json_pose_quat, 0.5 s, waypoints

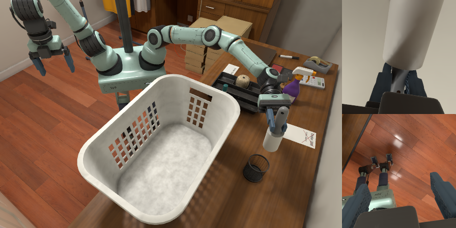R 298 -266 383, 0 0 -100, 0 -100 0, 94. L 679 441 331, 94 -33 -8, 34 93 16, 24. Camera 1023 20 865, -65 13 -75, 20 98 0
{"right": {"position": [0.298, -0.266, 0.383], "rotation": [0.000, -1.000, 0.000, 0.000], "gripper": 0.094}, "left": {"position": [0.679, 0.441, 0.331], "rotation": [0.675, 0.182, 0.713, -0.060], "gripper": 0.024}}

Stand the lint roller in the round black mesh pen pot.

{"left": {"position": [0.687, 0.452, 0.199], "rotation": [0.704, 0.067, 0.704, -0.066], "gripper": 0.000}}
